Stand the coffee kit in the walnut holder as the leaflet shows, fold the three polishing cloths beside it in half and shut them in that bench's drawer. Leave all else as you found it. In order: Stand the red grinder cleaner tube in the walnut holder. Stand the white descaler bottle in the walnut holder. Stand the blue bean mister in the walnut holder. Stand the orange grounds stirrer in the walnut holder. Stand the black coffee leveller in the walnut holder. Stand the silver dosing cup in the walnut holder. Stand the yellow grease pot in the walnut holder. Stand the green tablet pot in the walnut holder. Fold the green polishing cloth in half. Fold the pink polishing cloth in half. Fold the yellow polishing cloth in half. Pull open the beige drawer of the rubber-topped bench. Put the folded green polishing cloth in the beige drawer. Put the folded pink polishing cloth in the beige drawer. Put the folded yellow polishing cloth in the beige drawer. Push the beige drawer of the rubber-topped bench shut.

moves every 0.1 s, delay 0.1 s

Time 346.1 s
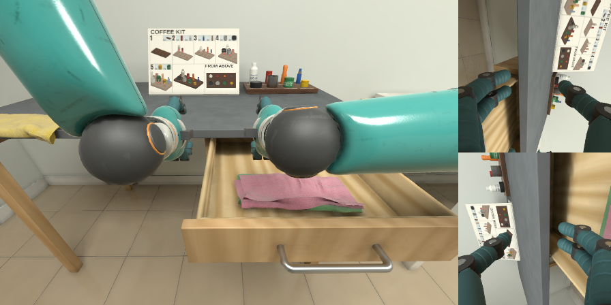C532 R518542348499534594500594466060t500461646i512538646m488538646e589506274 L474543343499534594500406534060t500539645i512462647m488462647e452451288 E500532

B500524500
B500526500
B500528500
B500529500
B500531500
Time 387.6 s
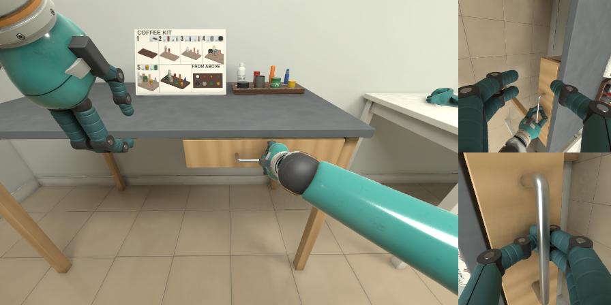C532 R530573366499543590500590457000t500500642i512502644m488503644e572537251 L460527314499582558498442582041t500529645i512471647m488472647e403431272 E500532

R499499514
hold
hold
hold
R499499509
R499499510
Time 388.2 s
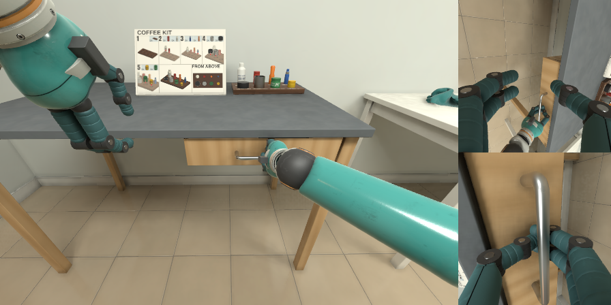C532 R530573368499543590500590457000t500500642i512502644m488503644e571535253 L460527314500582558498442582041t500529645i512471647m488472647e403431272 E500532

R499499511
R499499511
R499499512
R499499513
hold
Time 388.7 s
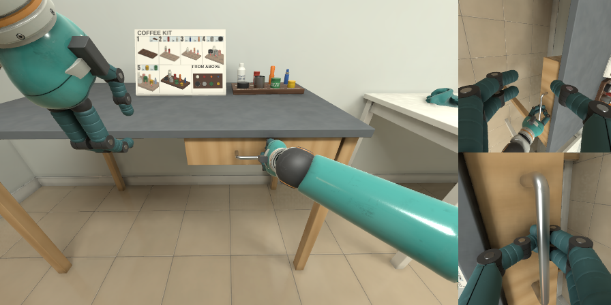C531 R530573369499543590500590457000t500500642i512502643m488502643e570535255 L460527314500582558498442582041t500529645i512471647m488472647e403431272 E500532

hold
R500499509
R500499505
R499499501
R499500498
R499500497t500508495i500492496m500492496
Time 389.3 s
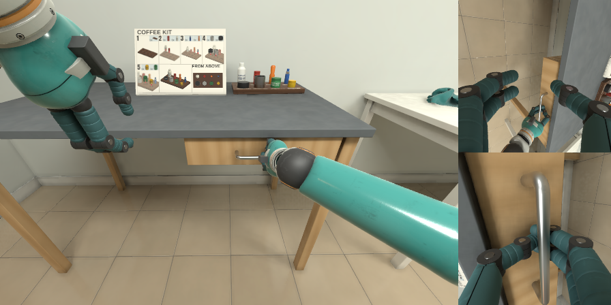C532 R530572368499543590500590457000t500500642i512503644m488503644e571535253 L460527314500582558498442582041t500529645i512471647m488472647e403431271 E500532

R500500496t500497500i500502500m500501500
Rt500486503i500511502m500511502
R500500498t500489503i500508502m500508502
Rt500486503i500511502m500512502
R500500499t500492502i500506501m500506501
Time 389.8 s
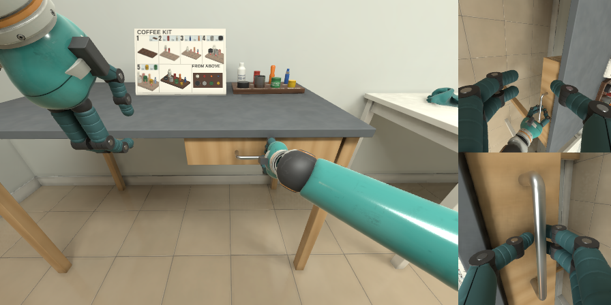C532 R529573367499543590500590457004t500489644i512511646m488510646e571536252 L460527314500582557498443582041t500529645i512471647m488472647e403431271 E500532

R501499499t500487502i500508501m500508501
R501499499t500489502i500504500m500504500
Rt500485501i500507500m500507500
R500499500i500503500m500504500
Rt500483501i500507500m500507500
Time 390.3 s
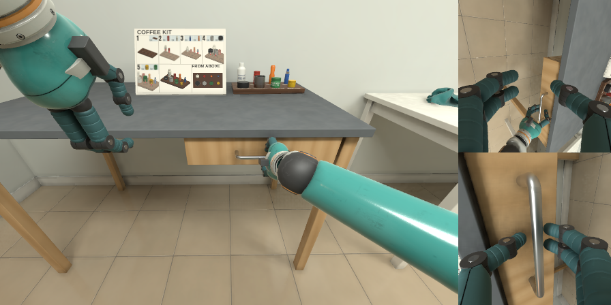C532 R530573366499543590500590457024t500479644i512520647m488520647e572536251 L460527314500582558498442582041t500529645i512471647m488472647e403431271 E500532

R500499500i500505500
Rt500483502i500507500m500507500
R500498501t500484502
Rm500503500
hold
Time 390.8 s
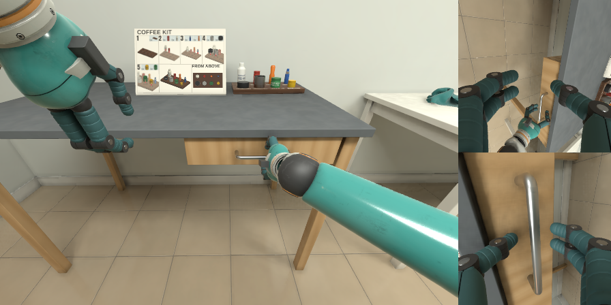C532 R529573364499543590500590457042t500469644i512528647m488529647e572537250 L460527314500582558498442582041t500529645i512471647m488472647e403431271 E500532

hold
R500496499e500502497
R500493494t500490502i500501500e503504493
R500492488t500493502
R501492482t500498500i500500499
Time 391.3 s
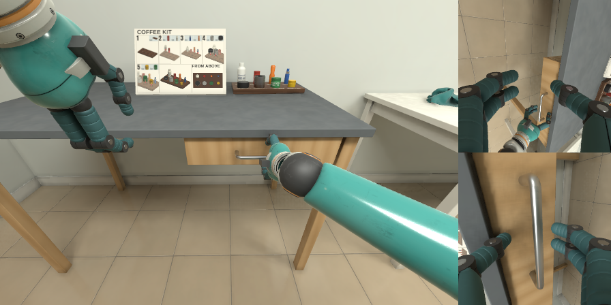C532 R529571362499542591500591458052t500460646i512529647m488529647e573538249 L460527314500582558498442582041t500529645i512471647m488472647e403431271 E500532

R502489477t500511498i500494499m500495499
R504486474499500500500t500502499i500503500m500503500
R509482472496500500500t500505500
R513479471493500500500t500501500i500504500m500503500
R517476470492500499500t500501500m500502500
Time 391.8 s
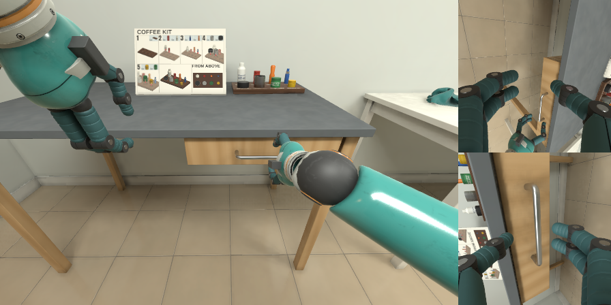C532 R532563349499546589500589454049t500464646i512531646m488530647e581540241 L460527314500582557498443582041t500529645i512471647m488472647e403431271 E500532

R519475469491499499500t500499500i500503500m500503500e525495490
R520474470491499500500t500498500i500504501m500505500
R519475471491500500500t500497500i500505501m500505500
R517478475492501500500i500504500
R515481478493500500500t500498500i500503500m500503500
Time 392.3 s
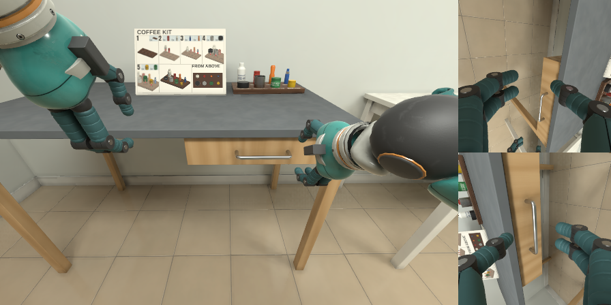C532 R542550332499560580501580440055t500463646i512535647m488535647e594537236 L460527314500582558498442582041t500529645i512471647m488472647e403431271 E500532

R512485482494500499500
R510488486495500499500t500498500m500502500
R507491490497500500500t500499500i500501500
R504494493498500500500
R502497497e499501499
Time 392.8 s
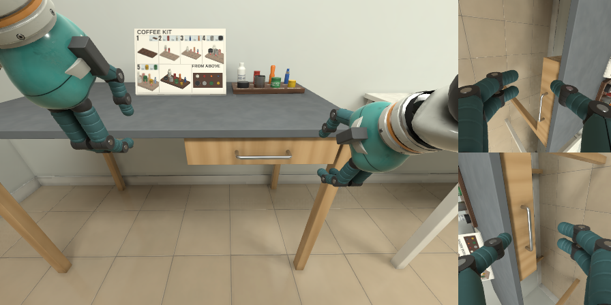C532 R548544324499566575501575434059t500461646i512537647m488538647e601534235 L460527314500582557498443582041t500529645i512471647m488472647e403431271 E500532

hold
R500500500
hold
hold
hold
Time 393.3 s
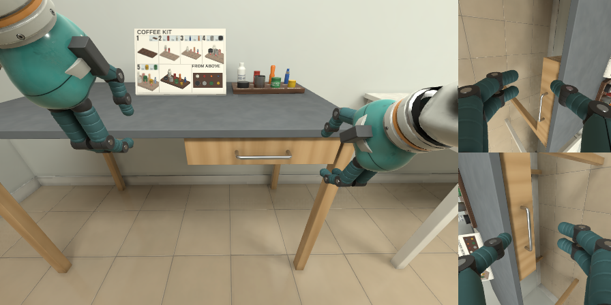C532 R548543323499567574501574433059t500461646i512538647m488538647e601534235 L460527314500582558498442582041t500529645i512471647m488472647e403431271 E500532

hold
hold
hold
hold
hold
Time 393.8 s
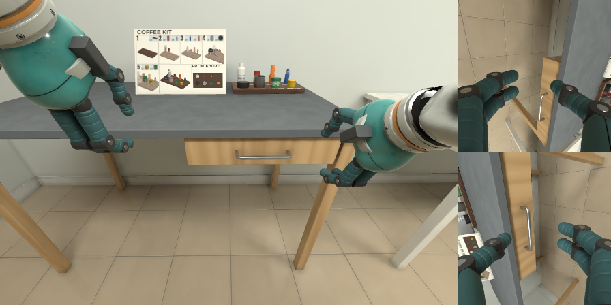C532 R548544324499567574501574433059t500461646i512538647m488538647e601534235 L460527314500582558498442582041t500529645i512471647m488472647e403431271 E500532

done
